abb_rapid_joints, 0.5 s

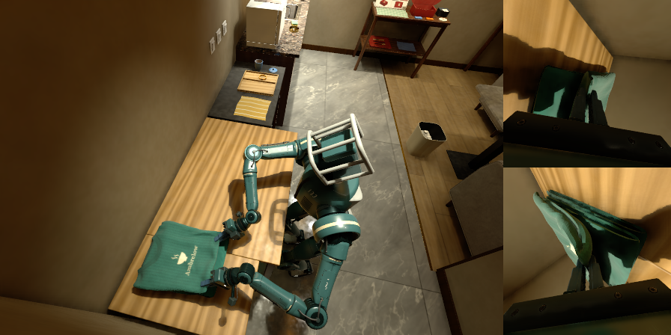R joints 95 -4 -112 90 -151 65 31, 543 145 87, 83 27 -49, -54 15 -83, 7. L joints 33 54 -30 108 -152 59 121, 596 335 90, 84 3 -54, 54 -15 83, 7. Torso joints 306. Base. Camera 439 529 1159, -7 -60 -80, -100 8 3
T_ROB_R: MoveAbsJ [95.5,-3.8,-112.3,89.7,-150.6,64.8,30.8], vmax, fine, tool0;
T_ROB_R: g_MoveTo 7.4;
T_ROB_L: MoveAbsJ [32.6,53.7,-30.1,107.7,-151.8,59.1,121.1], vmax, fine, tool0;
T_ROB_L: g_MoveTo 7.2;
Set_torso [306.2];
Set_base [0.0,0.0,0.0];

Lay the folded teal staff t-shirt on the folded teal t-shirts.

T_ROB_R: MoveAbsJ [93.9,-4.8,-113.1,91.1,-152.5,67.0,32.9], vmax, fine, tool0;
T_ROB_R: g_MoveTo 5.1;
T_ROB_L: MoveAbsJ [28.3,55.8,-28.8,110.4,-153.0,58.2,123.5], vmax, fine, tool0;
T_ROB_L: g_MoveTo 4.6;
Set_base [-0.1,-0.2,0.0];
